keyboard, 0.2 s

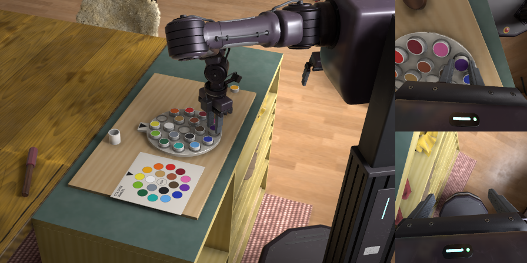R 438 1014 1630, -6 96 26, 98 1 20, 110. L 68 1046 1400, 0 100 0, 60 0 -80, 29. Base. Camera 1100, 1 61 80, 100 -2 0

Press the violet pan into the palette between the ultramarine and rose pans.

L> x9
